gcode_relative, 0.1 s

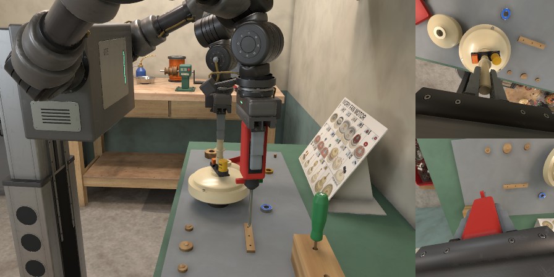R 500 -327 293, 1 0 -100, -20 98 -1, 42. L 425 1 233, 0 0 -100, 10 -99 0, 18. Base. Camera 463 -957 539, -7 95 -32, 100 8 2

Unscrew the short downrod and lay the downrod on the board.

T1 G91 G1 X-15.1 Y11.8 Z0.3 A0.0 B0.0 C3.9 S29.6
T2 G91 G1 X0.0 Y0.0 Z0.0 A0.2 B-0.1 C11.9 S9.3
